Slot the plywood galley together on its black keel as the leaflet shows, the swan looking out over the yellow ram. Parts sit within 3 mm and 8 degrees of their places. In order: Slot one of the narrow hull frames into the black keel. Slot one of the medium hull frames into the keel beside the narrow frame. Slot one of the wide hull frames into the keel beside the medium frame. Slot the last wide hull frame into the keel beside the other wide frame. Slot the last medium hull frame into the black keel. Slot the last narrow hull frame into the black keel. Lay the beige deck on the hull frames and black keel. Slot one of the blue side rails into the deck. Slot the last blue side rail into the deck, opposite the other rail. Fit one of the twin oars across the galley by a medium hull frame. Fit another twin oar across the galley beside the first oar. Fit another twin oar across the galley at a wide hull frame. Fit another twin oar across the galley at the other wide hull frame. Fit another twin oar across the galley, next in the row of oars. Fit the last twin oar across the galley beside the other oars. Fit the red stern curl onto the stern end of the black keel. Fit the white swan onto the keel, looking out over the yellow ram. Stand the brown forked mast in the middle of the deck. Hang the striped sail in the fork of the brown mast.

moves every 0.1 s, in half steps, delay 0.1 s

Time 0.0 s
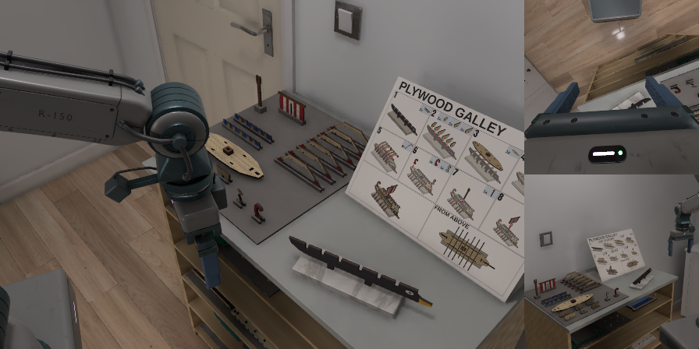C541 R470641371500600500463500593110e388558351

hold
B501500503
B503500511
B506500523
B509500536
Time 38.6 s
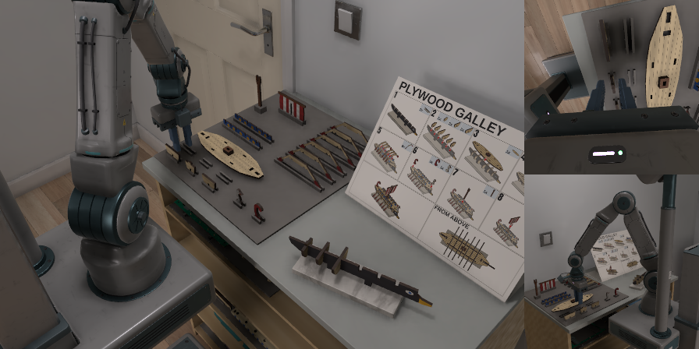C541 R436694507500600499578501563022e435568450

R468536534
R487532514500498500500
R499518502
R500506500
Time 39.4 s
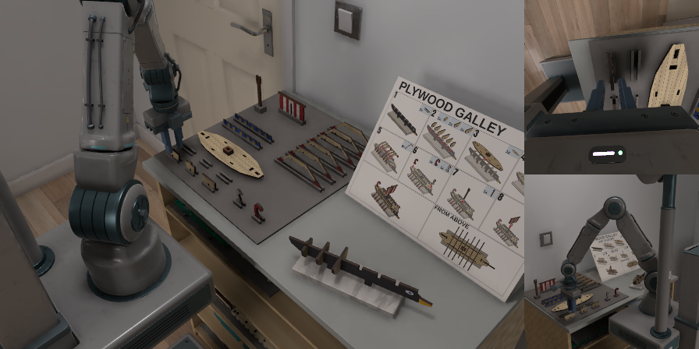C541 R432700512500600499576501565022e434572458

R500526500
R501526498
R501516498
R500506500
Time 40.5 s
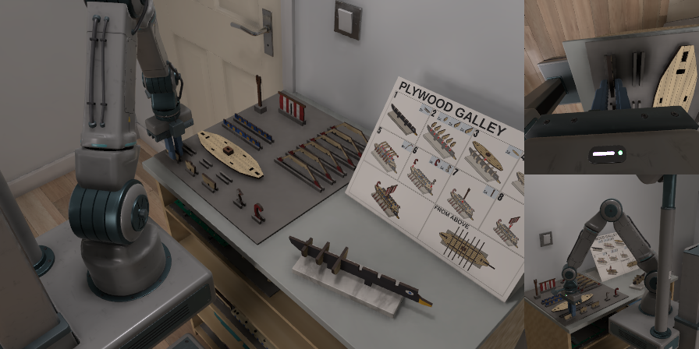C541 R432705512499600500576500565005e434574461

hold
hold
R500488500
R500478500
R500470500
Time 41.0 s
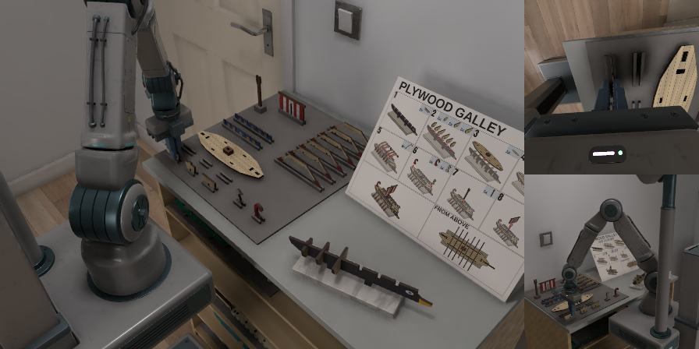C541 R432704512499600500576500565005e434573460

R503468499
R510456491500502500500
R520446478500506500500
R541448454500514500500
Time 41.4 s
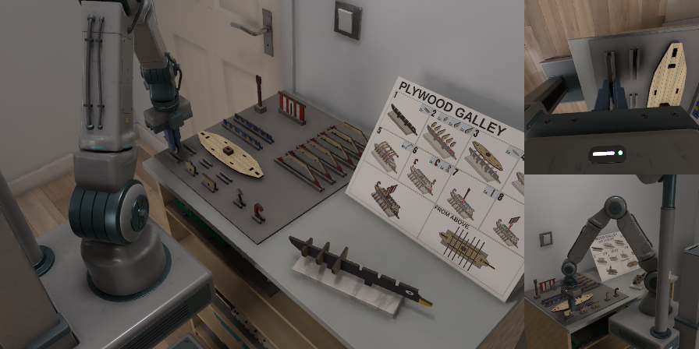C541 R433696511500600500576500564005e434569452

R562460435498522499500
R576474423499526502500
R577484420499528502500
R578492418500528500500
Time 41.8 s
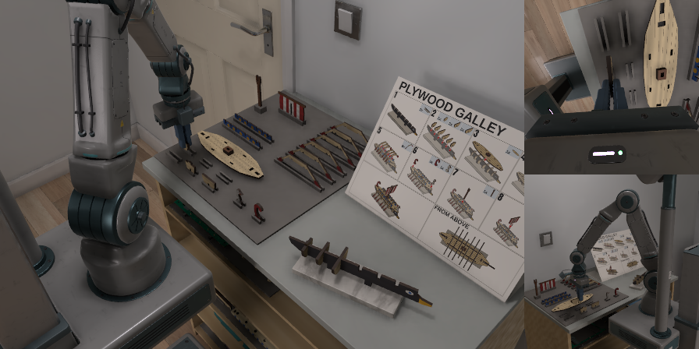C541 R446689497499600501586501552005e435563438

R577494420498528499500
R578496418498528499500
R578496418498528499500
R578496418500528500500
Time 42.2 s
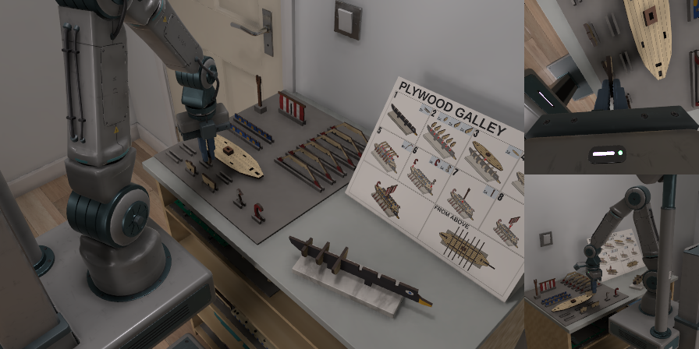C541 R462687480499600500594501533005e436561429

R578494418500528500500
R578494418498528499500
R575494419498528499500
R577496420498528499500
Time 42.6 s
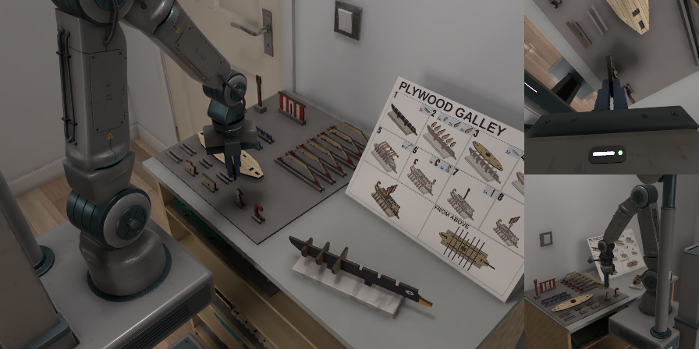C541 R478686464499600501599501514005e438560423

R578496418500528500500
R578496418500528500500
R578494418498530499500
R577494420498530499500
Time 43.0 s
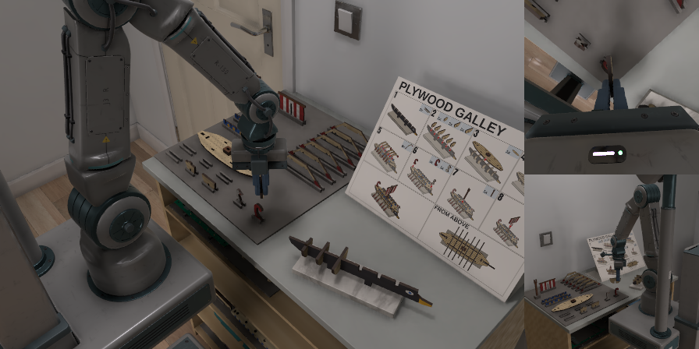C541 R494685447498600501600502493005e443561421

R577496420498528499500
R578496418500528500500
R578494418500528500500
R578494418498528499500e550514490
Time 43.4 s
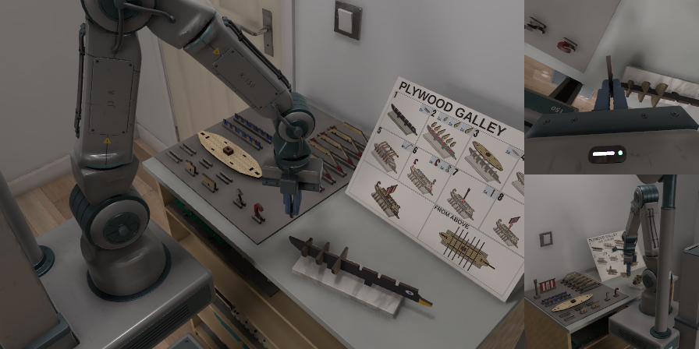C541 R510684430498600501596502473005e451563421

R577496420498528499500
R577500420500528500500
R575504421500526500500
R567514428498520499500
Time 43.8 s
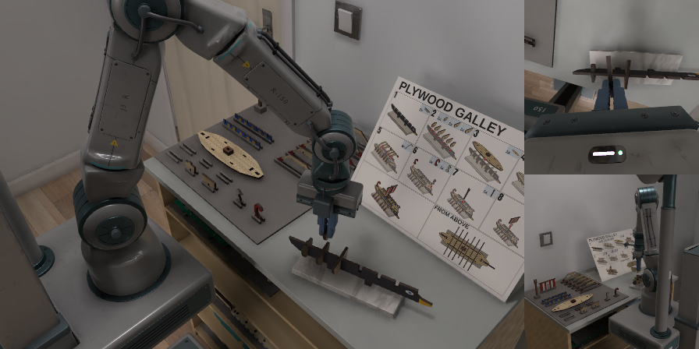C541 R526684414498600502589502454005e463567419

R554524443498514499500
R534530465
R515530485
R503518497
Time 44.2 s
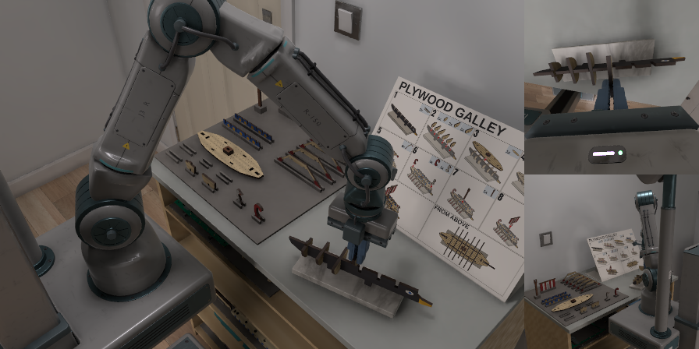C541 R536689403498600501585502447005e473572418

hold
hold
R499500502
R499504502503502499500
R500508500
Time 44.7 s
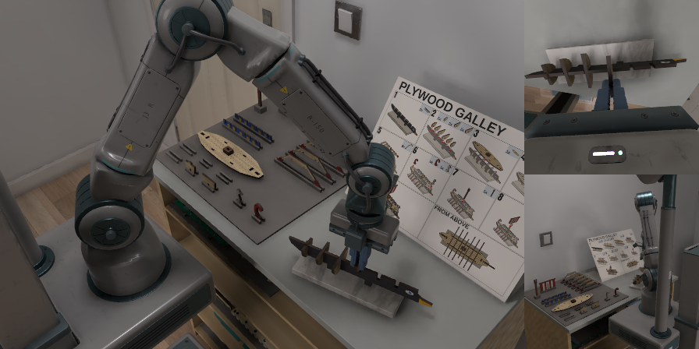C541 R536690403499600501585502447005e473572418

R499512497501500498500
R500512500501498498500
R499512502
R499510502
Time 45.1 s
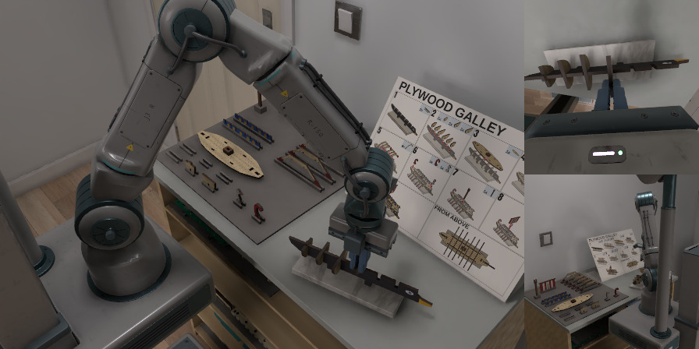C541 R536693403500600502585501447005e475573418

R500510500
R500510500
R500512500
R500512500
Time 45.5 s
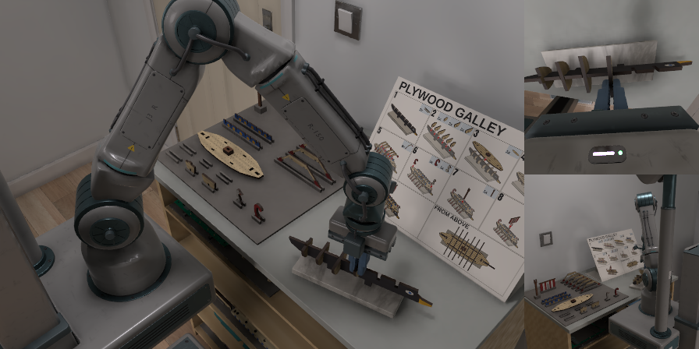C541 R536695403500600502585501447005e476574418

R500512500
R500510500
R500510500
R500510500
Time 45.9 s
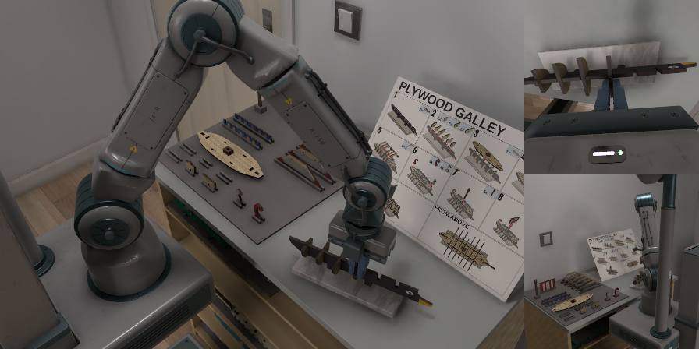C541 R536697403500600502585501447005e477575418

R500512500
R500510500
R500506500
hold
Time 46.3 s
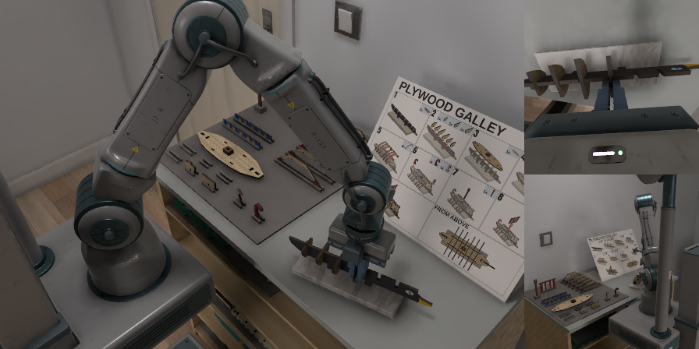C541 R536700403500600502585501447005e479576418

hold
R500502500500500500510
R500502500500500500509
hold
hold
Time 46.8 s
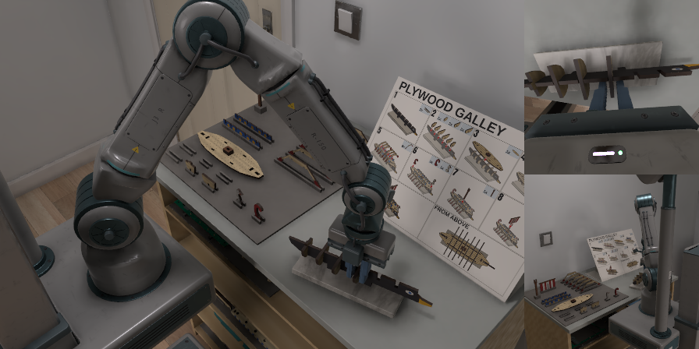C541 R536700403500600502585501447014e479576418

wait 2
R500478500
R497458501500500500508
R489442511500496500500
R475444524500490500500
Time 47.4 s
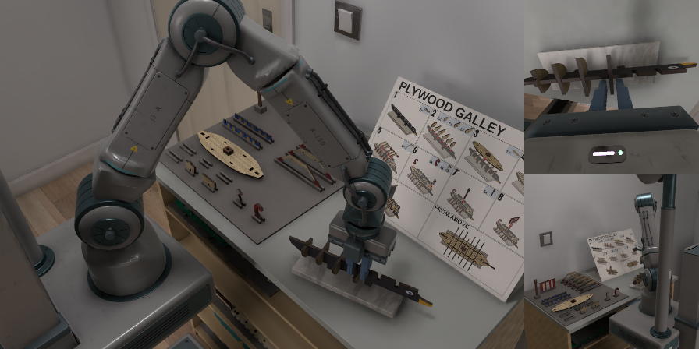C541 R535694404500600502585501447022e474572418

R453454550500478500500
R432470569500468500500
R420488581500460500500
R418500583500460500500
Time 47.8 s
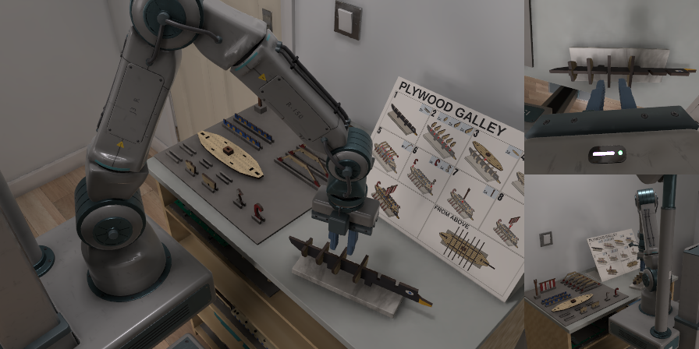C541 R525686415500600502593501463022e460566419

R418506583497460501500
R418508583497460501500
R418508583500460500500
R418508583502460501500
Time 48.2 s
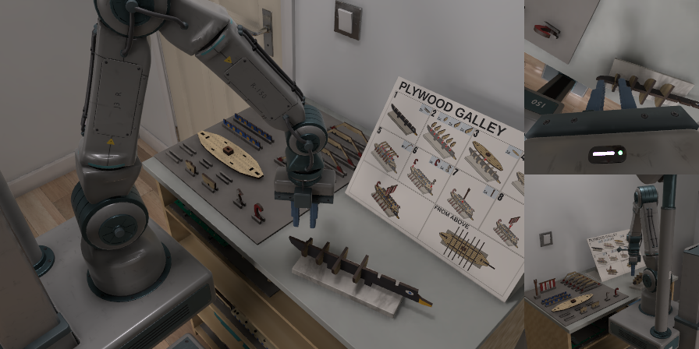C541 R507687432500600501600500491022e449562421

R419508583500460500500
R419508585500460500500
R419508585500460500500
R418508583499460502500
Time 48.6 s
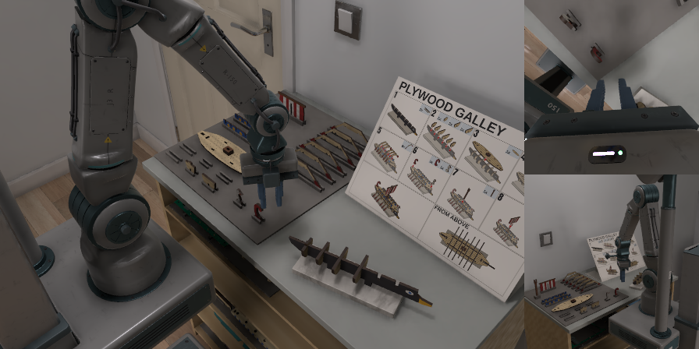C541 R490689449500600501598500520022e442561423

R418508583499460502500
R418510583502460501500
R418512583502460501500
R421516580500462500500
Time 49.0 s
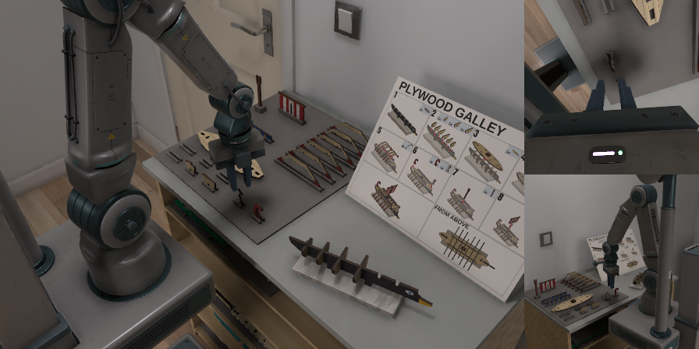C541 R473691466500600500588500547022e439561427

R430524575500468500500
R442534560500476500500
R463536537501486503500
R484532517
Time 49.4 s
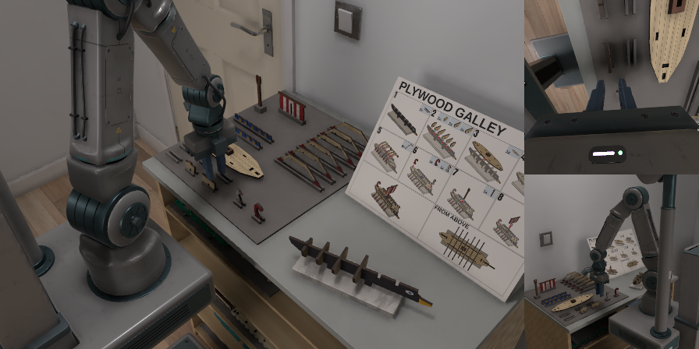C541 R460697479500600499576500565022e440564438

R498518504
R501508498e509504504
Re506500496
hold
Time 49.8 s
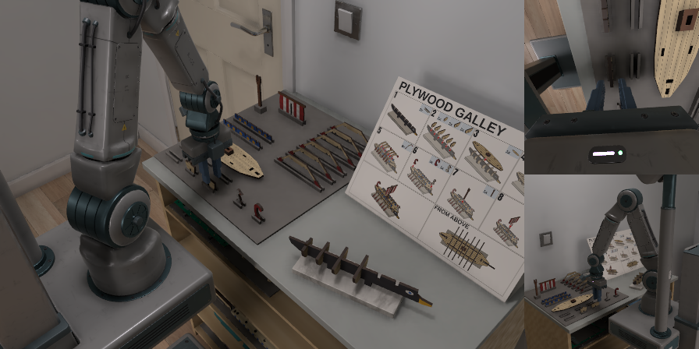C541 R459700480499600500576501565022e442565440

hold
R500510500
R500520500501500498500
R500526500
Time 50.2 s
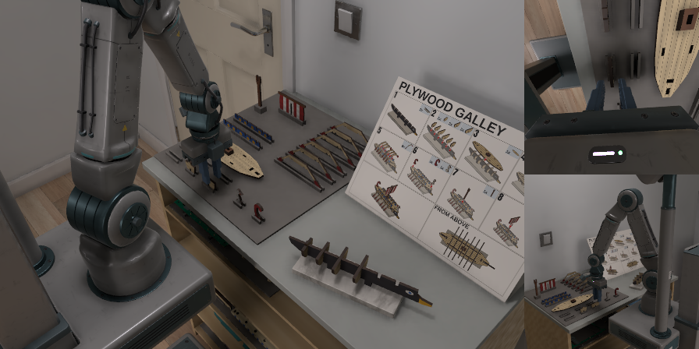C541 R459701480499600500576500565022e443566441

R500524500
R500516500
hold
hold
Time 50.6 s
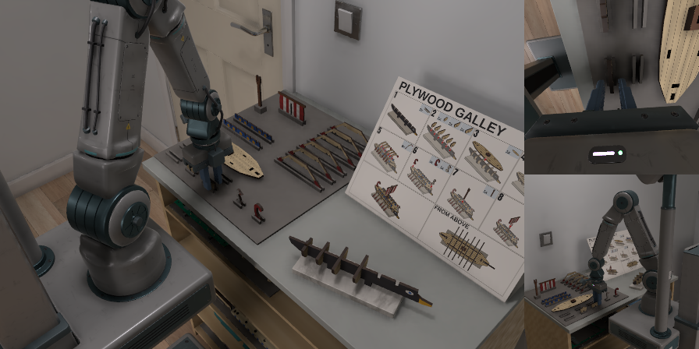C541 R459705481500600500576500565022e444567445

R501500498500500500478
hold
R500500500
hold
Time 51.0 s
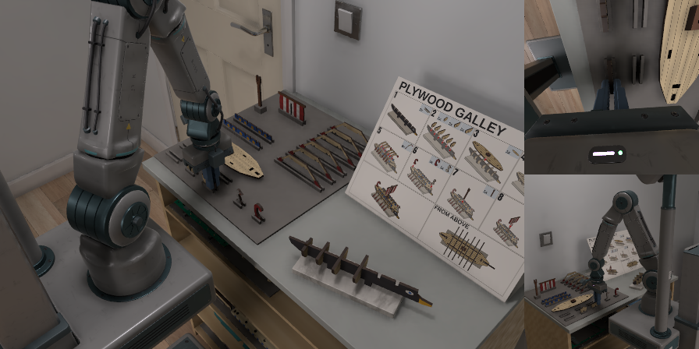C541 R459705480500600500576500565005e444567445

hold
hold
R500490500
R500478500
R500470500
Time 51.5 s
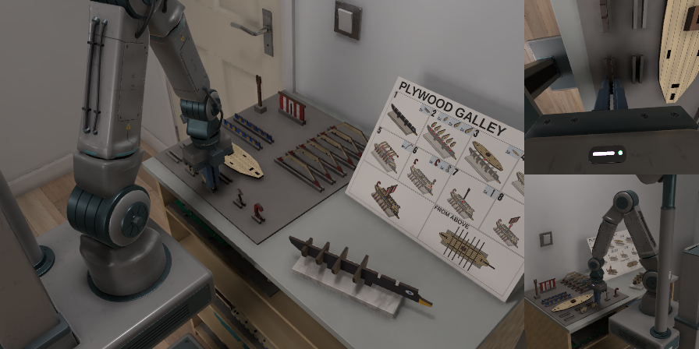C541 R459703481500600500576500565005e443566443

R501466498
R509456489500504500500
R522446474500510500500
R541448450500520500500
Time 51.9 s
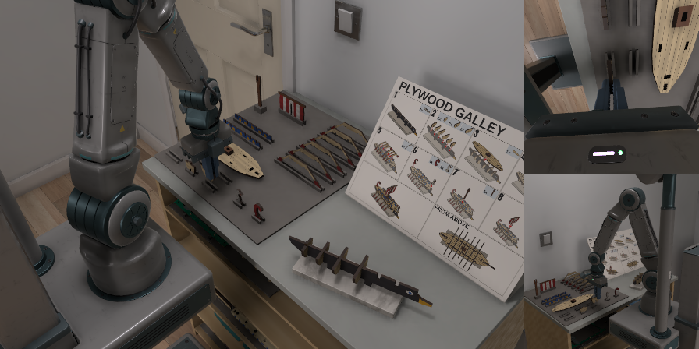C541 R461694478500600501578500563005e439563434

R558458429497530501500
R569474414497534501500
R570484410498536499500
R570490410500536500500
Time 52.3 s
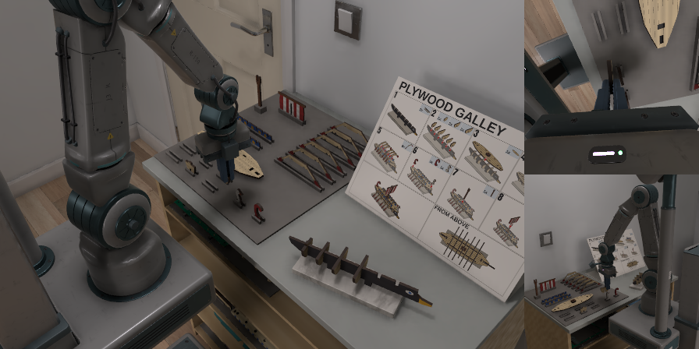C541 R474688462500600500590500544005e437560422

R573492409498536499500
R577494411498536499500
R578494413498536499500
R579494416498536499500
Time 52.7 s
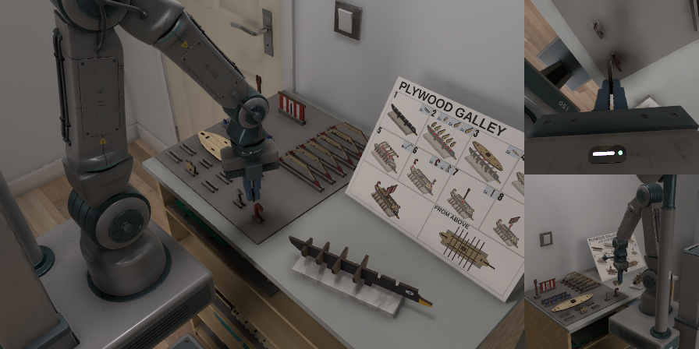C541 R489686444499600500598501519005e439560418

R582494417499536497500
R585494421499536497500
R585494421500536500500
R588494424500536500500
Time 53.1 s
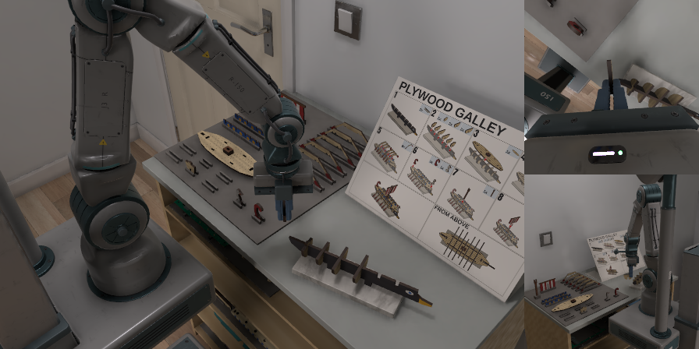C541 R506685428500600500600500493005e447562419

R590494425498536499500
R591494428498536499500
R590494430498536499500e565522495
R592496430501536498500
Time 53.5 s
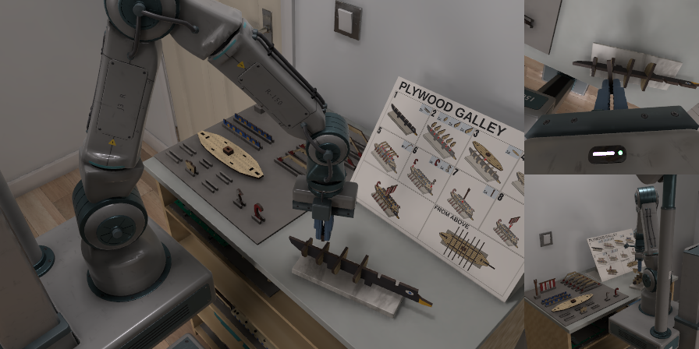C541 R525684413499600500595501468005e460566419

R590502431501536498500
R579514440500530500500
R567524450498520499500
R543528470498510499500
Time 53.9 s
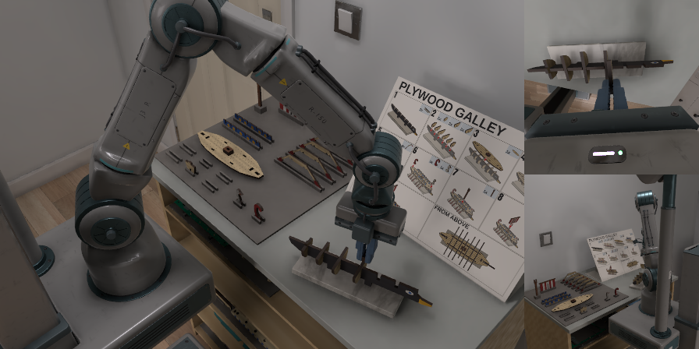C541 R541686400499600500586501449005e475573418

R519528486
R503518499
R498508499501500498500
hold
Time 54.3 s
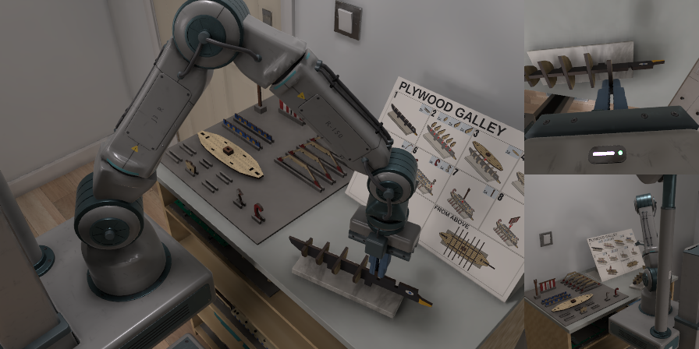C541 R544690398500600500585500447005e479575418

hold
hold
R501504503
R500508500
R500510500
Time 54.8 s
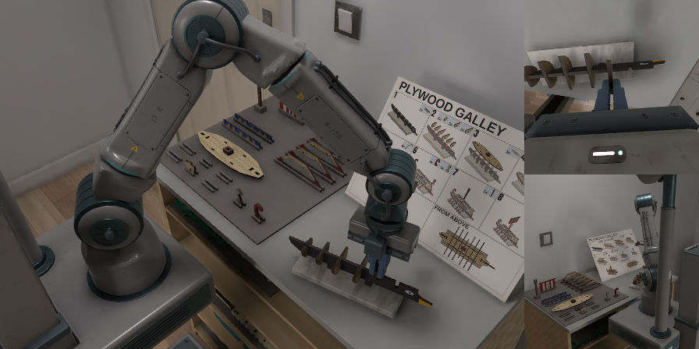C541 R544691398500600500585500447005e479576417

R500510500
R500510500
R500510500
R500510500
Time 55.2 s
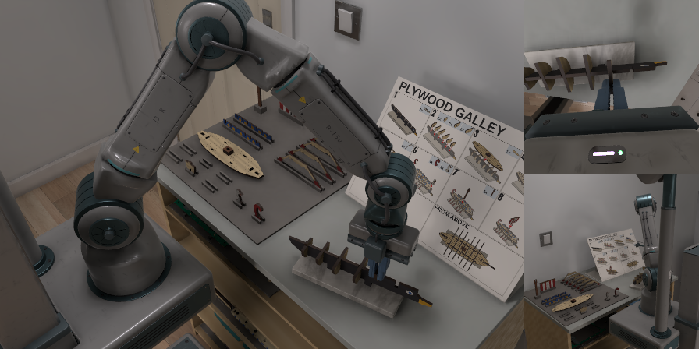C541 R544693398500600500585500447005e480577417

R500510500
R500512500
R500512500
R500512500
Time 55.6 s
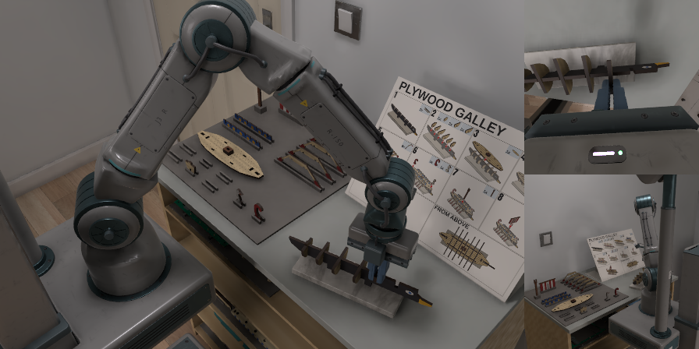C541 R544695398500600500585500447005e481578417

R500510500
R500510500
R500512500
R500512500
